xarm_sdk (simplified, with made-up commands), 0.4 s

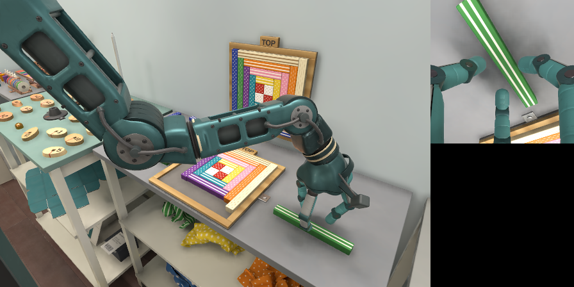R 552 -119 41, 0 0 -100, -82 57 0, 43, tips 0 -30 153, 26 15 152, -26 15 152. Base. Camera 216 -421 472, 31 80 -52, 93 -38 -3
arm.set_servo_cartesian([552.0, -118.9, 40.6, -179.9, -0.2, -124.5])
arm.set_gripper_position(250)
arm.move_thumb(0.0, -30.2, 152.8)
arm.move_index(25.9, 15.0, 152.5)
arm.move_middle(-25.9, 15.0, 152.2)
base.move(0.0, 0.0, 0.0)

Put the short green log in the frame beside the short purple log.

arm.set_servo_cartesian([552.7, -117.4, 37.3, -179.8, -0.2, -124.5])
arm.set_gripper_position(249)
arm.move_thumb(0.0, -30.3, 152.8)
arm.move_index(25.4, 15.1, 152.4)
arm.move_middle(-25.9, 15.4, 152.2)
base.move(0.1, 0.0, 0.0)
